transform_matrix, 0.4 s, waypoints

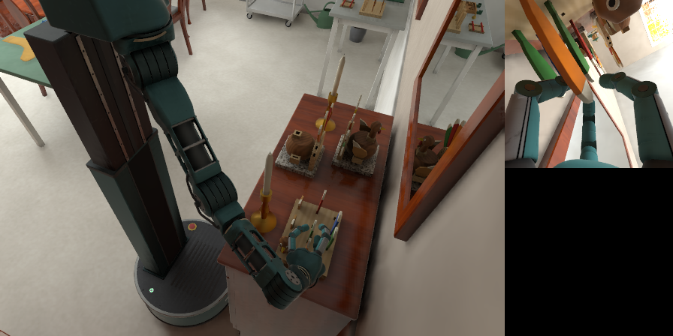R 553 -45 140, -3 98 -18, -48 14 87, 34, tips 0 -26 152, 21 12 153, -22 13 153. Base. Camera 546 -511 899, -24 61 -76, 92 40 3
matrix: -0.877 -0.480 -0.032 0.553 -0.112 0.139 0.984 -0.045 -0.468 0.866 -0.175 0.140; gripper: 0.034; thumb: 0.000 -0.026 0.152; index: 0.021 0.012 0.153; middle: -0.022 0.013 0.153
base: 0.000 0.000 0.000

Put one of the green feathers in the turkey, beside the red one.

matrix: -0.877 -0.479 -0.032 0.551 -0.113 0.140 0.984 -0.021 -0.467 0.867 -0.176 0.111; gripper: 0.019; thumb: 0.000 -0.019 0.152; index: 0.013 0.008 0.153; middle: -0.015 0.009 0.153
